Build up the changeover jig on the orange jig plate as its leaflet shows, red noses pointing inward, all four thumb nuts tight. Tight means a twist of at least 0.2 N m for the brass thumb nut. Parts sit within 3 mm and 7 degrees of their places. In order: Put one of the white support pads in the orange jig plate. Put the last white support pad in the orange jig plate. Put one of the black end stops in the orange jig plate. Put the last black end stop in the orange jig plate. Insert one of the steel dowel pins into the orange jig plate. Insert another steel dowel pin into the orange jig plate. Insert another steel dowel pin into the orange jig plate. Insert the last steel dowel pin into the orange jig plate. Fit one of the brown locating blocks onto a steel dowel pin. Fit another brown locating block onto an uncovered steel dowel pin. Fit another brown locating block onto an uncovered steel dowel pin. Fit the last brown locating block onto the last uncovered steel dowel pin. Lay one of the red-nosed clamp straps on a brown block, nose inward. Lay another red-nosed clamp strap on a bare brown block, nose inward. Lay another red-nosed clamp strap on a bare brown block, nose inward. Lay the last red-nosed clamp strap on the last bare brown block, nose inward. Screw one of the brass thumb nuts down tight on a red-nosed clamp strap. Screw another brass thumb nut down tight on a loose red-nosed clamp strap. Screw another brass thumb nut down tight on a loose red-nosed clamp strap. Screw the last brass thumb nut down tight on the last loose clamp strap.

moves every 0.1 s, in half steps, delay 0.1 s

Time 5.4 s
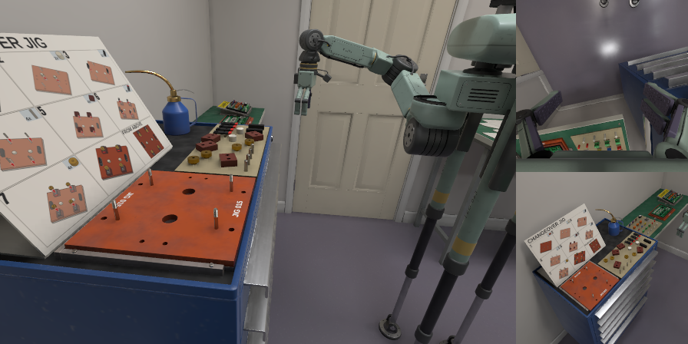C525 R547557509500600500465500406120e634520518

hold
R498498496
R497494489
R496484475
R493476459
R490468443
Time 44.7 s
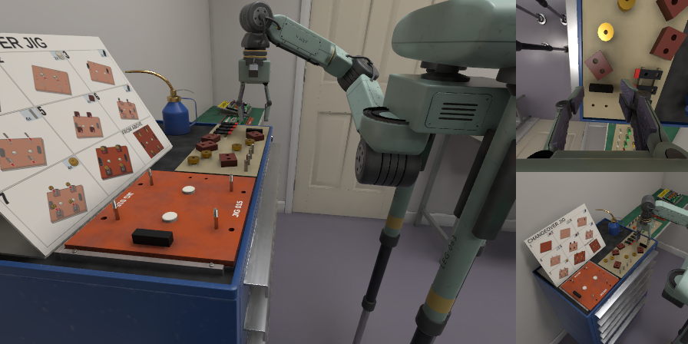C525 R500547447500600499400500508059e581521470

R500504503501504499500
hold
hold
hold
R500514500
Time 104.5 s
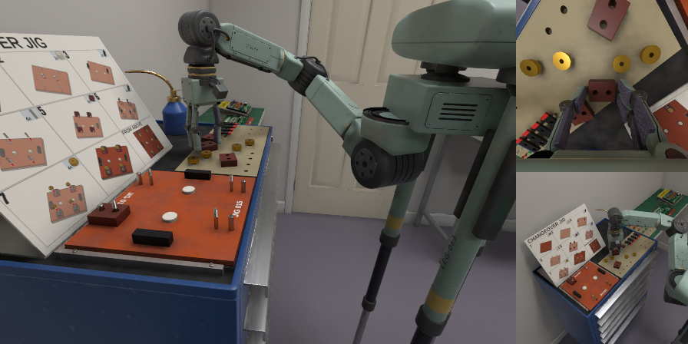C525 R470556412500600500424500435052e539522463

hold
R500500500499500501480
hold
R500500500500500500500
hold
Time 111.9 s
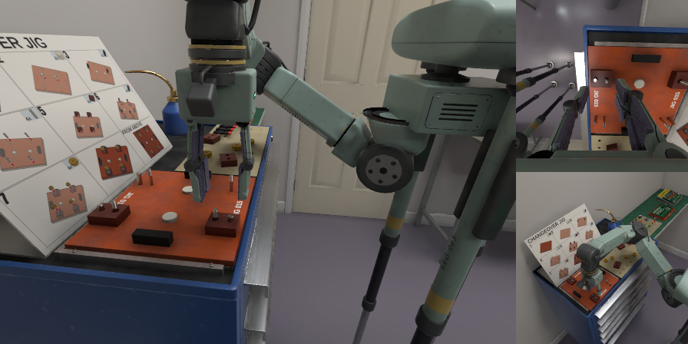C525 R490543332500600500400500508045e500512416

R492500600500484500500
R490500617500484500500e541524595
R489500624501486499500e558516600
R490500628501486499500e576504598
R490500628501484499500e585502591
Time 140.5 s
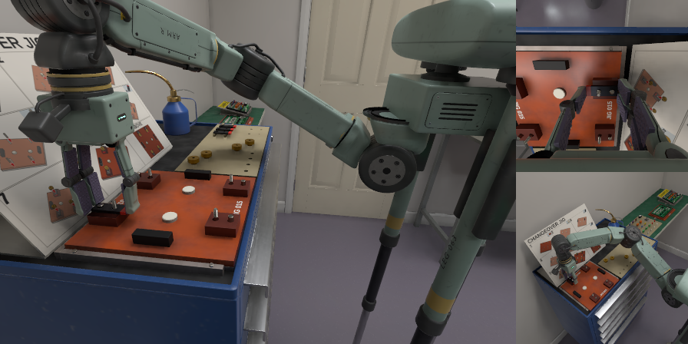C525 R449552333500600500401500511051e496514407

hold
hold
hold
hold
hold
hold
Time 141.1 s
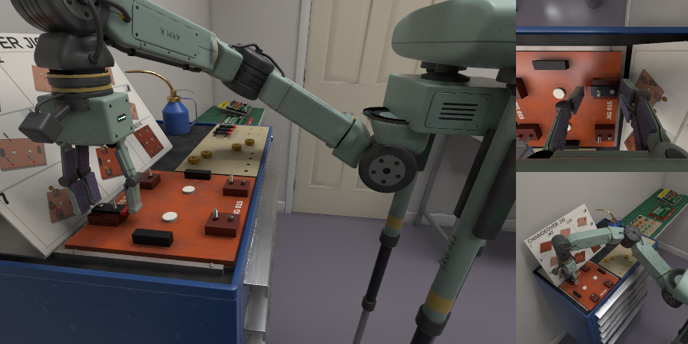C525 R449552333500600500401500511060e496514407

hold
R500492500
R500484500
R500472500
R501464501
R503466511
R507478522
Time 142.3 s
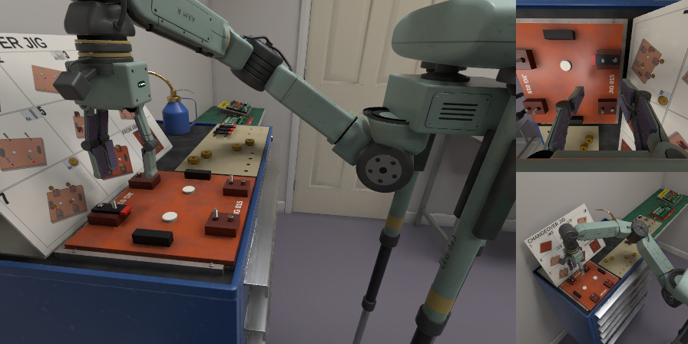C525 R453543348499600500401499511060e502511418

R529500617
R528500616
R529500617
R529500614
R529500617
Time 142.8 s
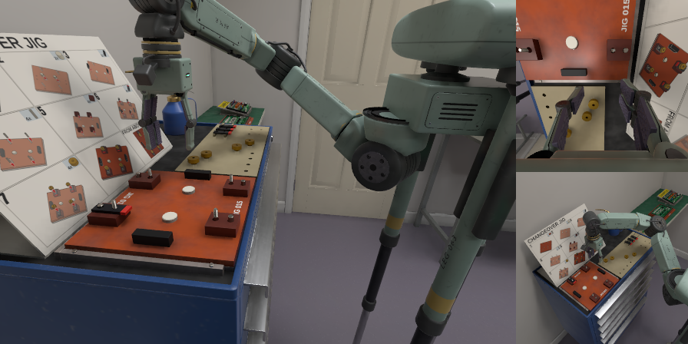C525 R461543379499600500401499511060e517514443

R528500619
R528500619
R528500616e572512551
R529502617e585498543
R529512614e579504538
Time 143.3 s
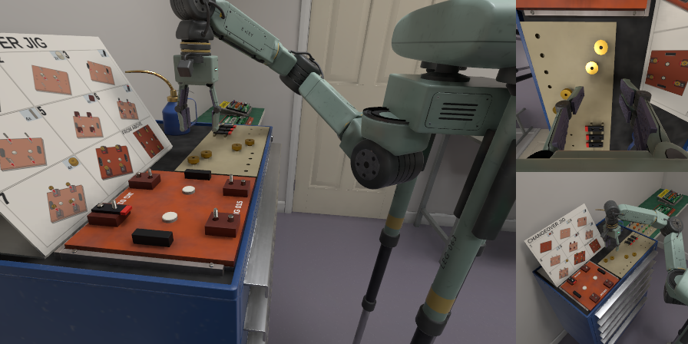C525 R469543410499600500401499511060e535519460

R528520610e576508532
R522522595e569498522
R520518580e553502515
R511512550e529506510
R506508529
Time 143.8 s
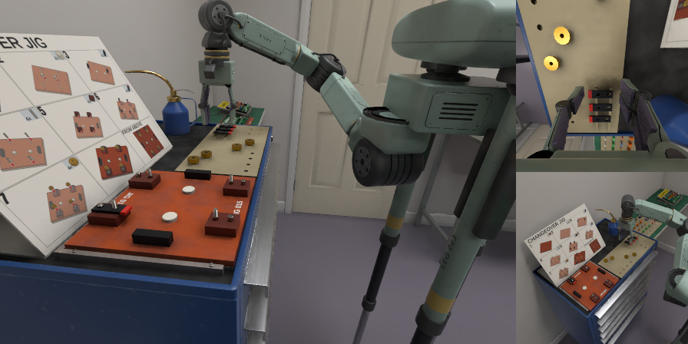C525 R476547437500600500401500511060e554520468

R503504511
R502502504
hold
hold
hold
R500512500
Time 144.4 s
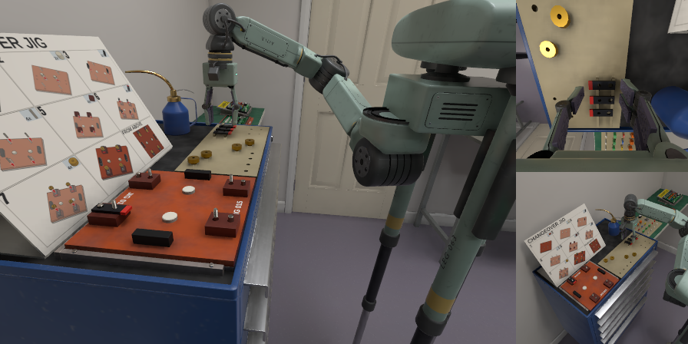C525 R477548441500600500401500511060e556521468

R500522500
R500526500
R499520499
R499516499
R500512500
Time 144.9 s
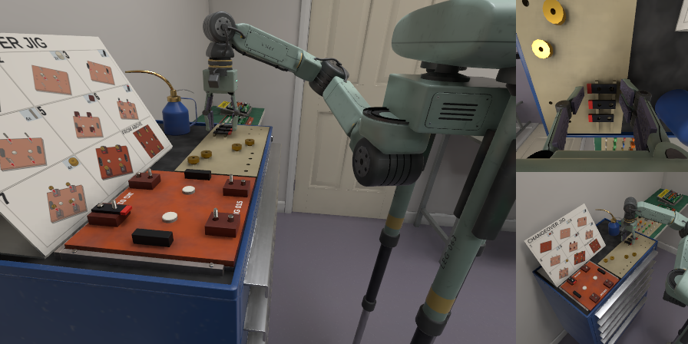C525 R477554441500600500401500511060e557524470

R500508500
R500504500
hold
R500500500500498500482
hold
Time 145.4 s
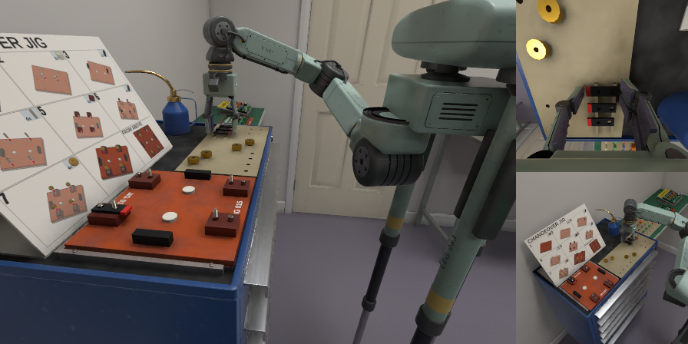C525 R477555441500600500401500511060e557524470

hold
hold
hold
hold
hold
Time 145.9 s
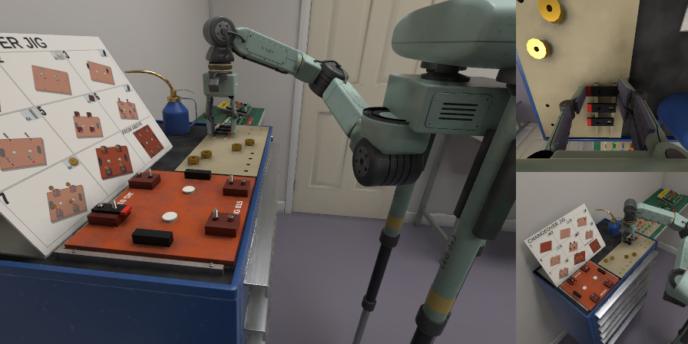C525 R477555441500600500401500510052e557524470

hold
R500494500
R500486500
R498472490
R493462478
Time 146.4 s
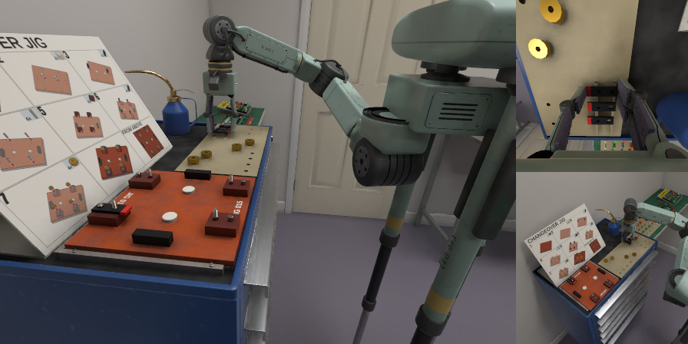C525 R477553441500600500401500510051e556523469

R486456455
R481458435
R474466409
R468476394
R467490390
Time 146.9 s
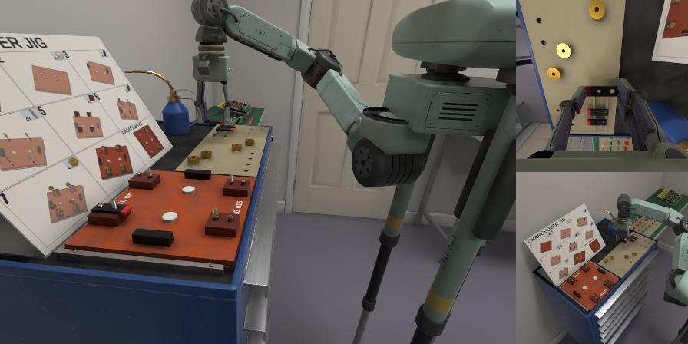C525 R472543424500600501401500510051e544514461

R467498387
R466500384499502501500
R467500387e428492449
R467500387e420506445
R467500390
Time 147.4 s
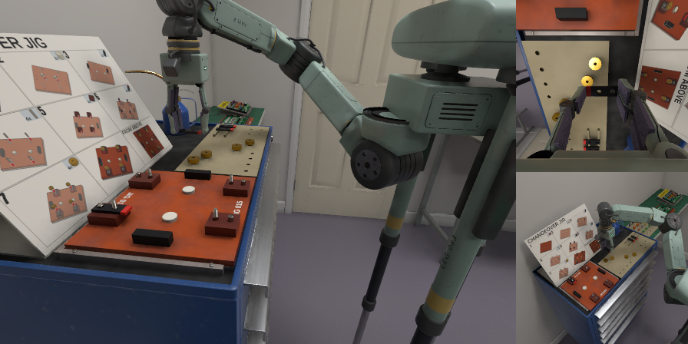C525 R462542393500600501401500511051e524511447

R467500390
R467500390e431502427
R472508405e434520439
R477516426e452520452
R484516451
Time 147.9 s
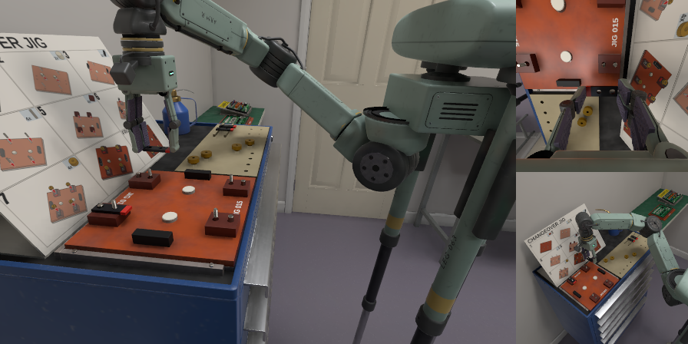C525 R455542368500600501401500511051e510511433

R491508474
R497504489
hold
hold
hold
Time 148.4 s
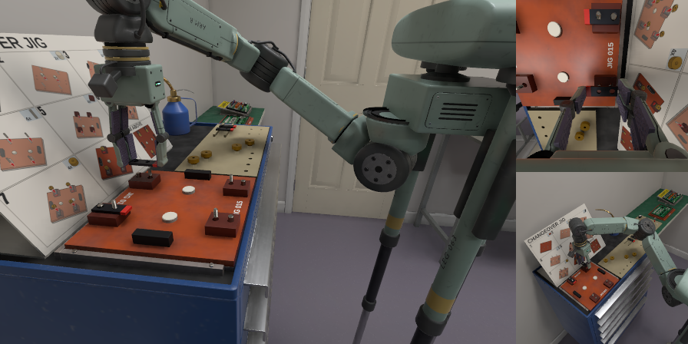C525 R452545360500600500401500511051e505513428

hold
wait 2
R501506501
R501510501
R500512500
R500510500
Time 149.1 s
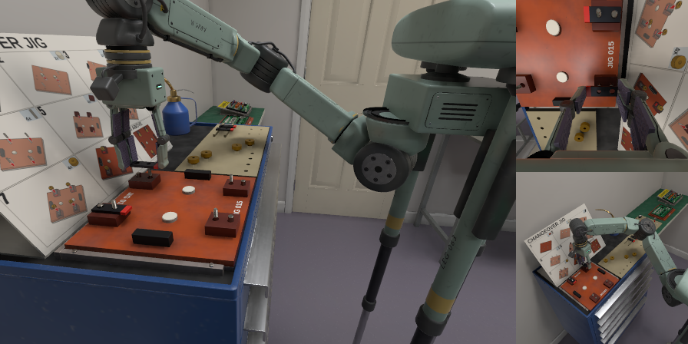C525 R452546361500600500401500511051e505513428

R500510500
R500510500
R500510500
R500510500
R500510500
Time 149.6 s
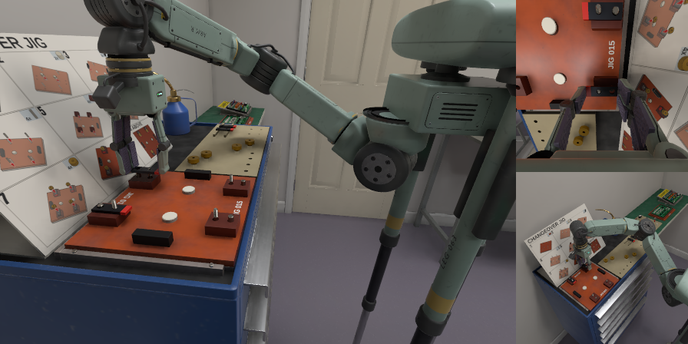C525 R452549361500600500401500511051e505515429

R500508500
R500504500
hold
hold
R500504500
R500506500
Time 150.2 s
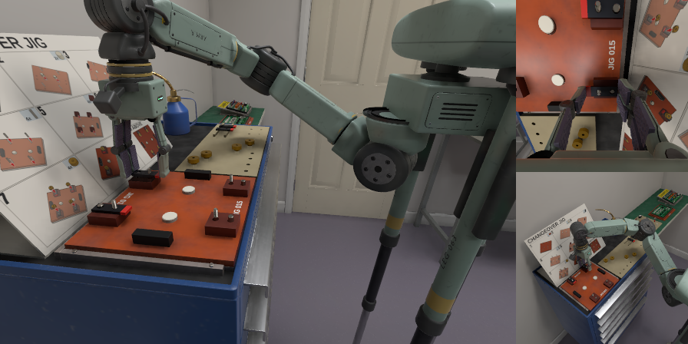C525 R452551360500600500401500511051e505515430

R500506500
R500502500500500500510
R500502500500500500508
hold
hold
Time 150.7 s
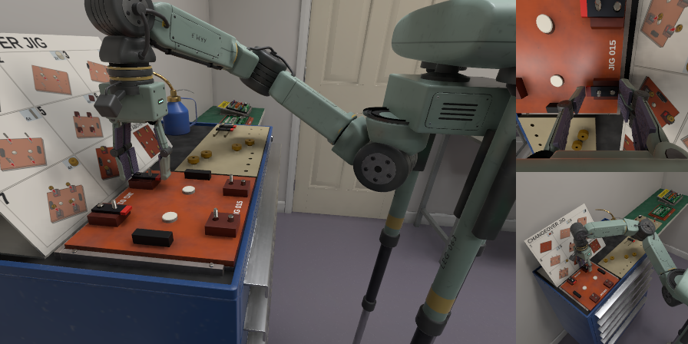C525 R452552360500600500401500511059e505516430

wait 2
R500492500
R500484500
R500470500
R501462501500498500461
R503468511500494500500
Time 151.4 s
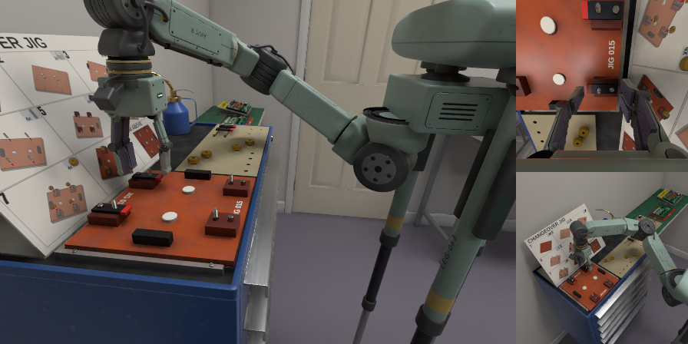C525 R452548361500600500401500511060e505514429

R507478525500486500500
R511490548500474500500
R520498571500462500500
R527500596501452499500
R532500614501444499500
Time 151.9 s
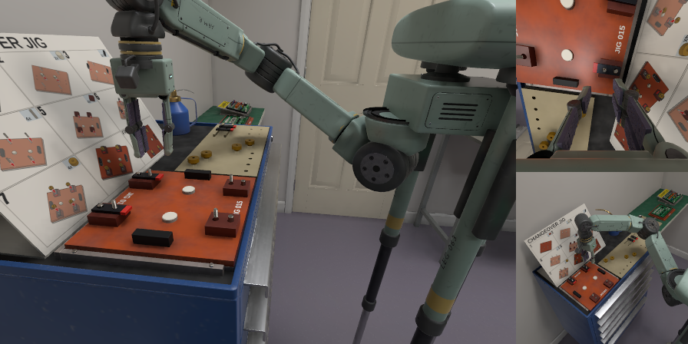C525 R456543373499600500401499488027e512516439

R536500625499438499500e566520583
R536500628499436499500e578510578
R536498628501436499500e587500567
R536500625503438500500e591492554
R534500624501438499500e589496547
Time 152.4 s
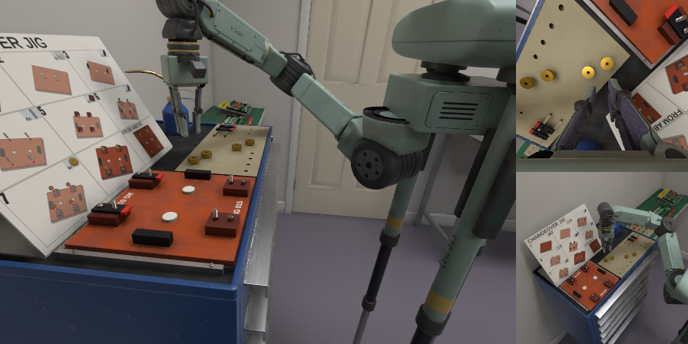C525 R465543403499600499420499440021e528520456

R537502627501436499500e585504543
R534512624501438499500e580506536
R532520620501440499500e581504529
R529522603501446499500e568502520
R523518582501456501500e546512517
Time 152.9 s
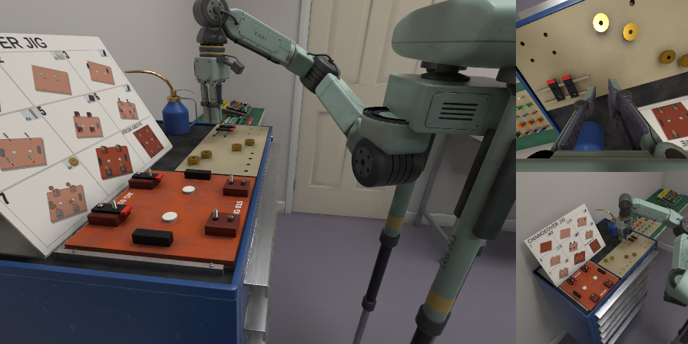C525 R474545436500600499464499407021e551520467

R514512553501468501500
R507508531501480499500
R502504513501490499500
R500502503
hold
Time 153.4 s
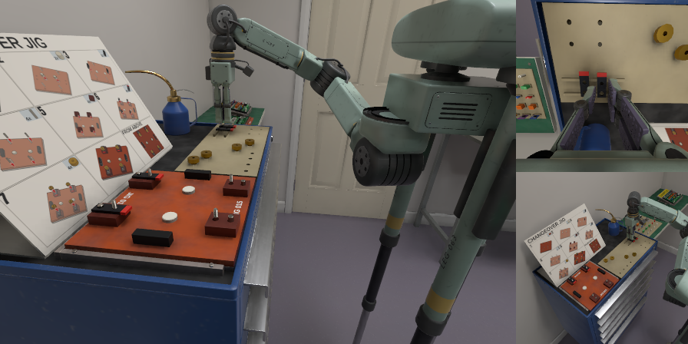C525 R478548449500600500490500400021e558524470

R500500500
hold
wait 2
R500512500500502500500
R499522499500504500500
R499524499500504500500
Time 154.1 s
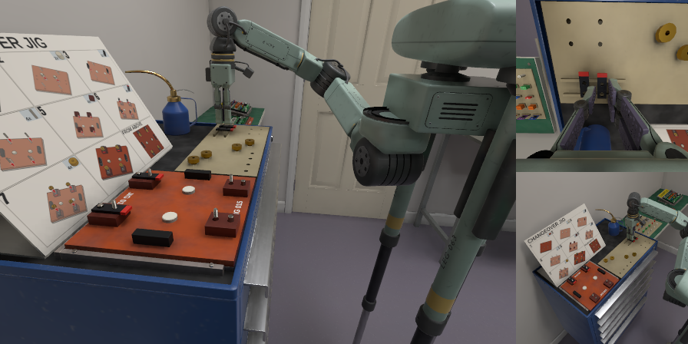C525 R478550449500600500489500401021e558524470

R500522500
R501518501
R499512501
R500506500
R500504500
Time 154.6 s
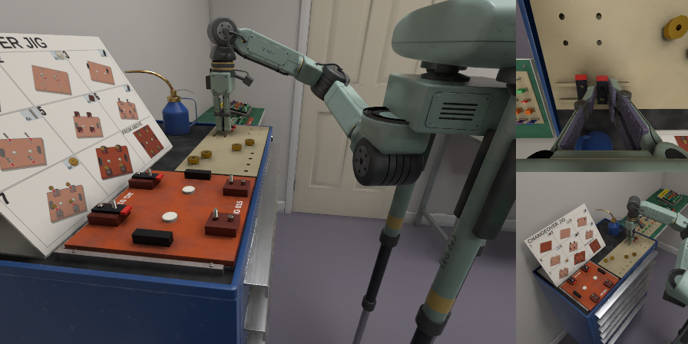C525 R478555449500600500488500401021e559527471

hold
hold
R500500500500500500488
hold
hold
hold
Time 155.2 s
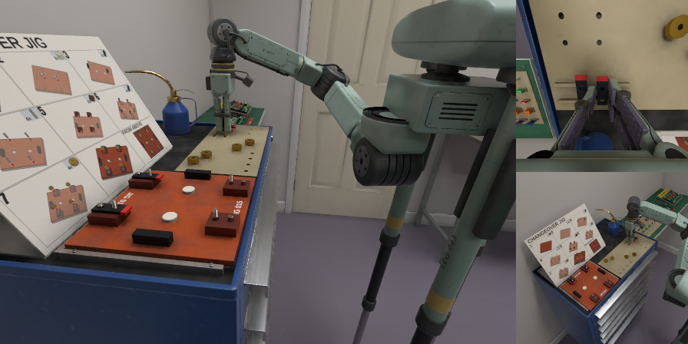C525 R478555449500600500488500401018e559527471

hold
hold
hold
hold
R500494500
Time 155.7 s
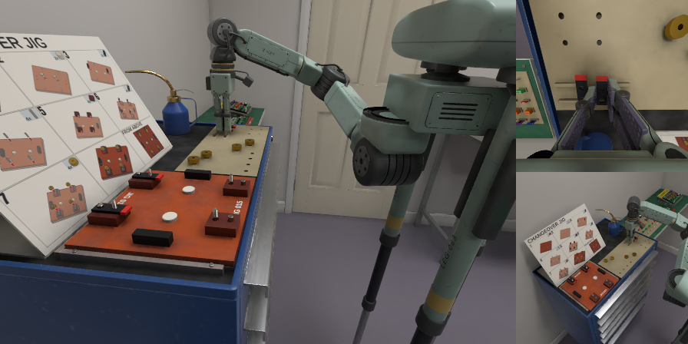C525 R478555449500600500488500401017e559527471

R500484497500502500500
R501472487500510500500
R501462474500522500500
R506456452500540500500
R507456426500556500500
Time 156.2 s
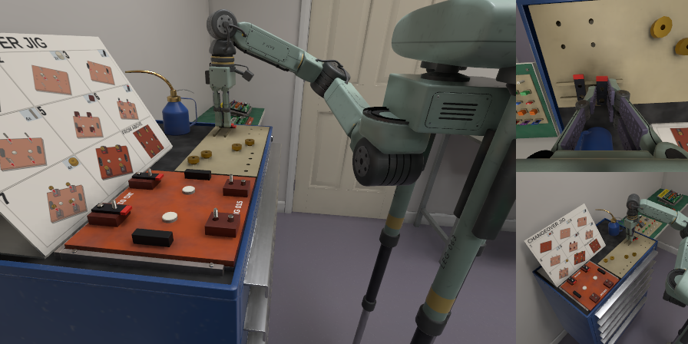C525 R478550446500600500480500402017e558523470

R510468402500570500500e491450474
R511480389500580500500e477468477
R512488382499588499500e468478479
R513496380497588500500e459484480
R513500380497588500500e464470471
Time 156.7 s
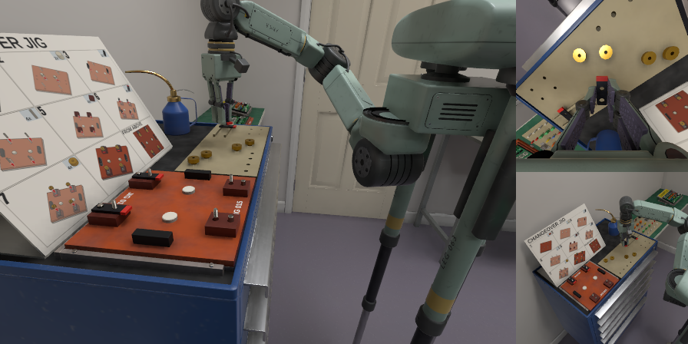C525 R481542418500600501419501441017e551511462

R513500377497590500500e461464463
R511500379499590499500e452470460
R513500375500594500500e428490460
R513500375499592501500e411506458
R513500375499592501500e404514452
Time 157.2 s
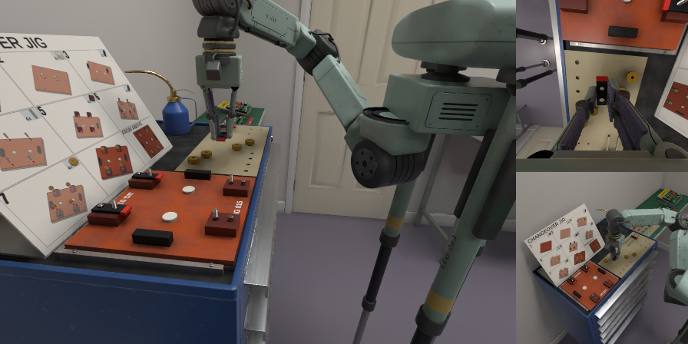C525 R483542388500600501401500512017e540505454

R511500376497592500500e402516439
R512500372497594500500e399518424
R512500372500596500500e401520412
R512500372500596500500e416510401
R511504376499592501500e426510399
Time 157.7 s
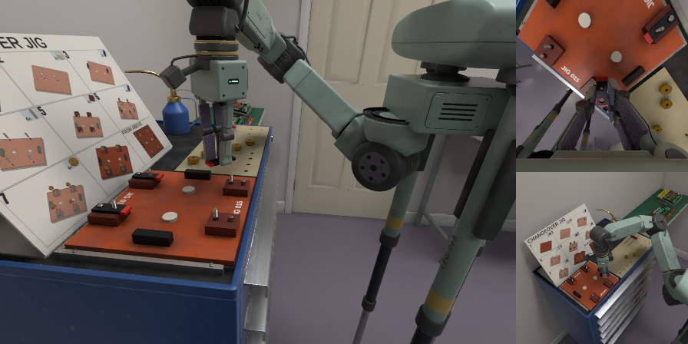C525 R487542354500600501444500583017e514509435

R510510399499578501500e447510418
R508514424499564501500e464512438
R504514453497544500500e482504463
R501508474497526500500e495498485
R500504492499512501500
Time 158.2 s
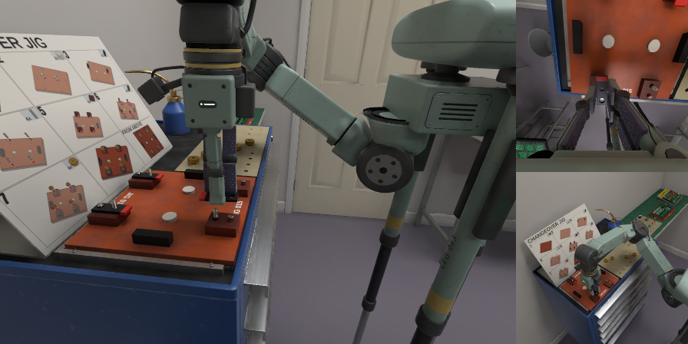C525 R489544330500600501506499600017e501510415

hold
hold
hold
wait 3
R500506500
R501510501
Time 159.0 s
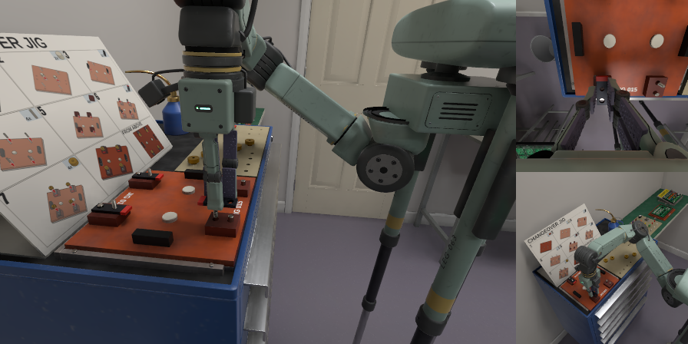C525 R489545329500600500511500599017e501510415

R501512501
R500510500
R500510500
R500510500
R500510500
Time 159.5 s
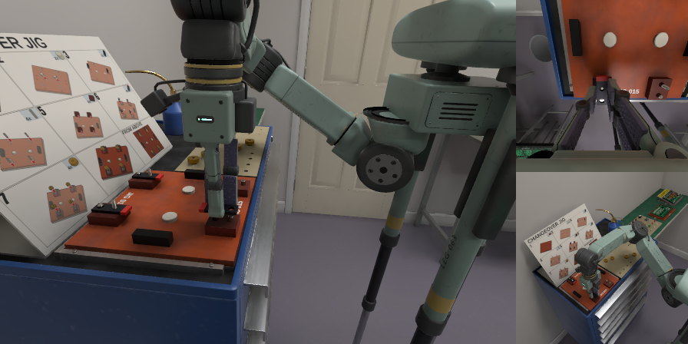C525 R489548329500600500511500599017e500511415

R500510500
R500510500
R500508500
hold
hold
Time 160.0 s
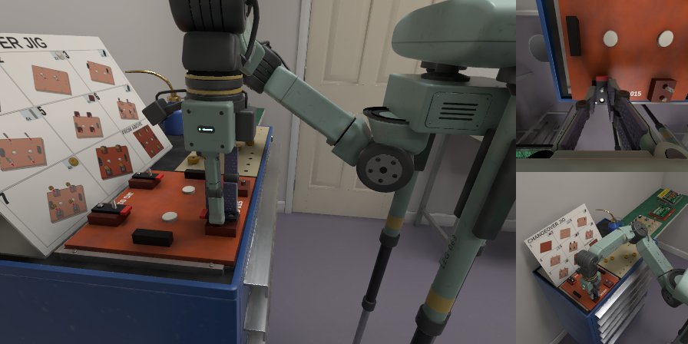C525 R489551329500600500511500599017e500512416

hold
R500504500
R500506500
R500506500
R500504500500500500510
R500502500500500500509
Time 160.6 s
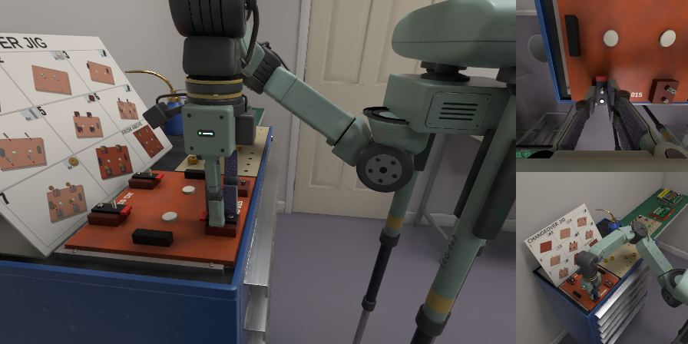C525 R489552329500600500511500599018e500512416

hold
hold
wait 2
R500494500
R500484500
R500470500
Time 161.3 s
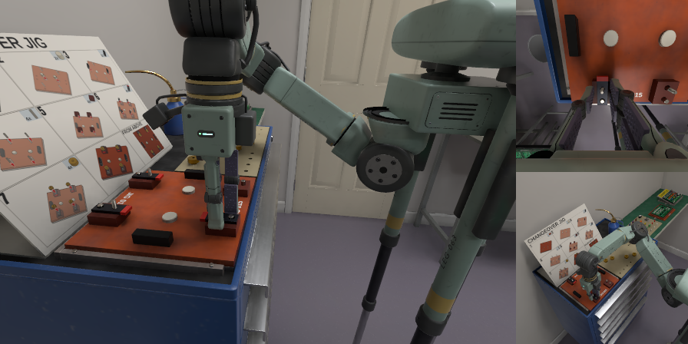C525 R489551329500600500511500599026e500512416

R499462501500502500535
R499466510500510500500
R498478523500518500500e502506513
R496488547500528500500e499524534
R493498574501536499500e513522560
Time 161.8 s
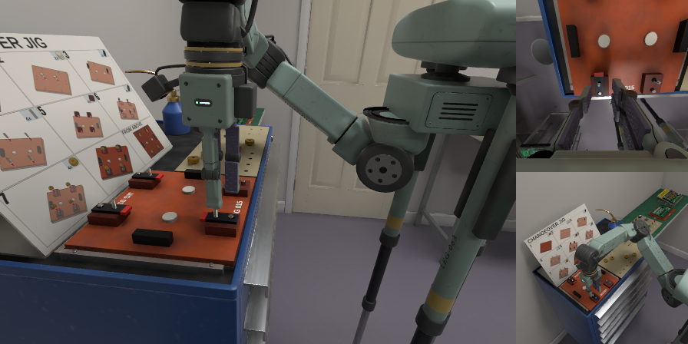C525 R489543332499600500520500598041e502512419

R492500600501538499500e535512584
R491500615500538500500e551512596
R489500624500538500500e567508600
R489500627501538499500e576504595
R489500627501540499500e579508586
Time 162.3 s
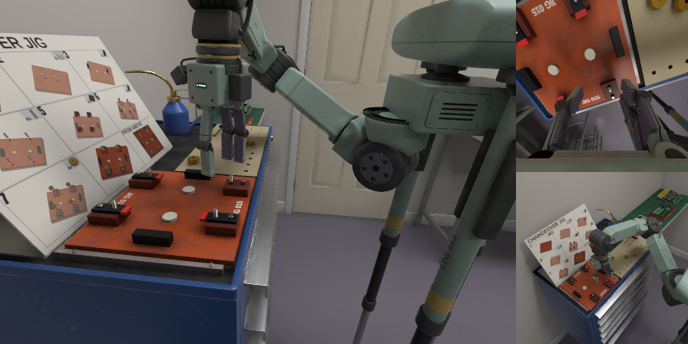C525 R487543357499600499550501587061e512514438

R490500625501538499500e574516577
R489500627501538499500e573522568
R489500624503538500500e571520558
R489500624503538500500e576510549
R487498625500538500500e580502542
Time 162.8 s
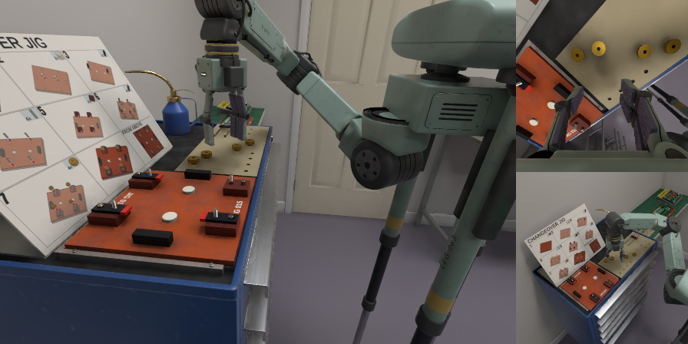C525 R484543391500600499577500564061e532519458

R489500624501538499500e581496532
R490502625503540500500e583484521
R490500625503538500500e572488516
R489500627501538501500
R487510625501538501500
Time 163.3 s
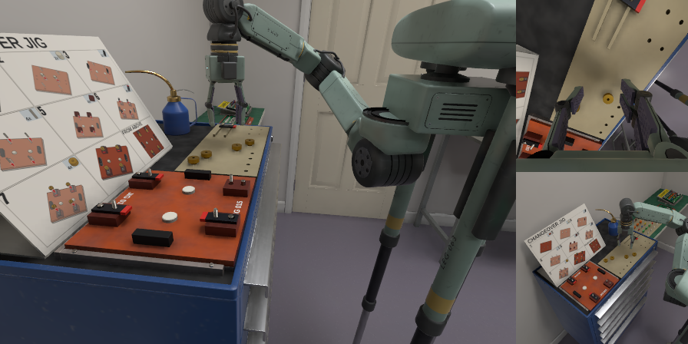C525 R482543424500600500595500533061e553518466

R487520623503540500500
R490522601501538499500
R492518578501534501500
R493514553501528501500
R496508531501522501500
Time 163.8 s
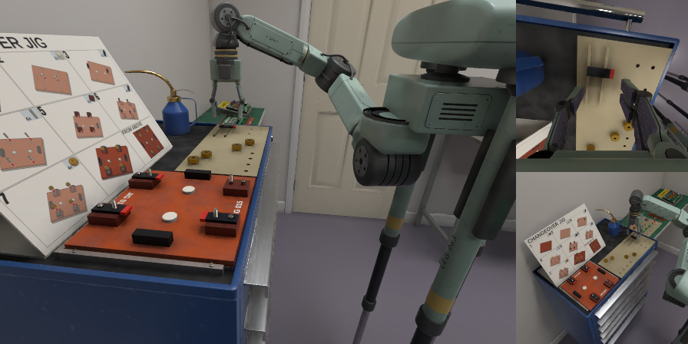C525 R480548455500600499600500495061e562521469

R498504511
R497502503
hold
hold
hold
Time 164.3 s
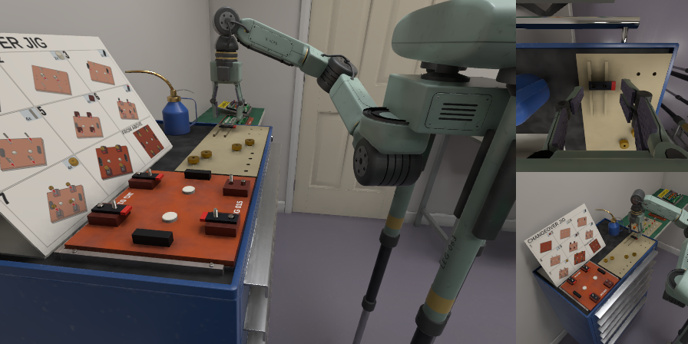C525 R479549457500600500599500488061e563521469

R500512500
R500522500
R500524500
R499520499
R500516500
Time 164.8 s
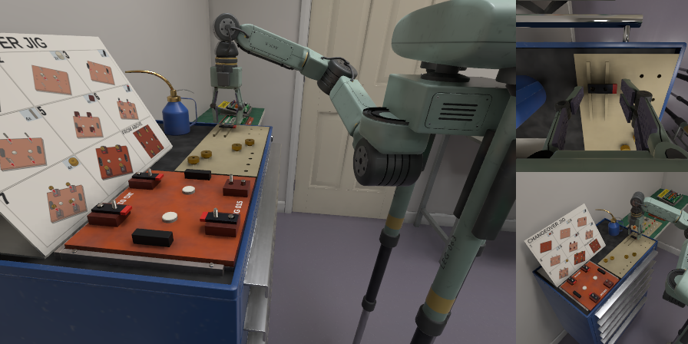C525 R479553457499600500599501489061e563523470

R500514500
hold
R500504500
R500502500500500500480
hold
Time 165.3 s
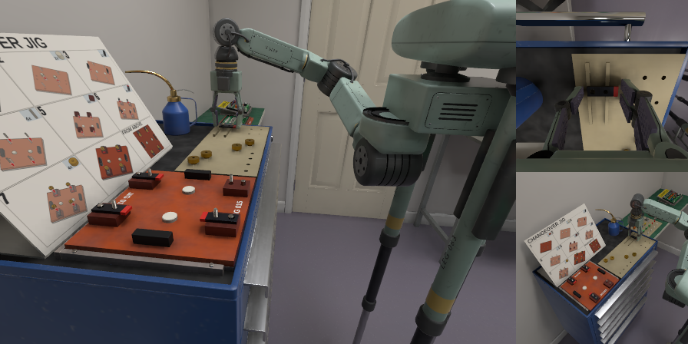C525 R479555457500600500599500489061e564524471

hold
hold
hold
hold
hold
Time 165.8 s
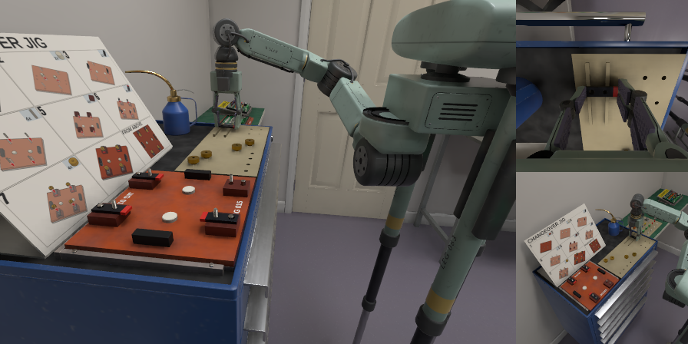C525 R479555457500600500599500489052e564524471

hold
R502492489500490500500
R504484474500476500500
R506472452500454500500
R510462429500434500500e489474488
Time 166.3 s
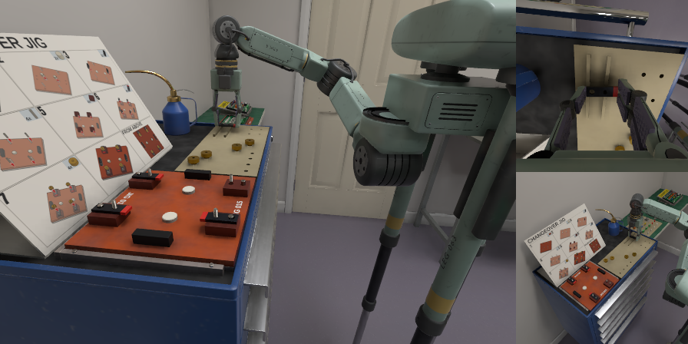C525 R479553454499600500600501501051e563523471

R514458403501414499500e481472486
R516456386500400500500
R517468379499394499500
R517480379499394499500e455484481
R517490373499392499500e446486479
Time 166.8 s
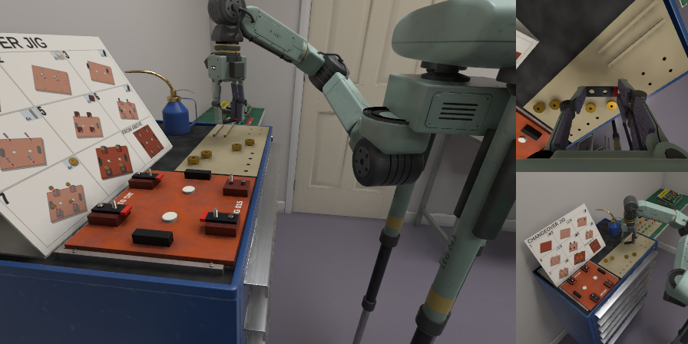C525 R483543425499600500564500577051e556519468

R517496376499394499500
R516500377499392499500e418510475
R516502377499392499500e427490462
R518500374499392499500e421492454
R518500374499392499500
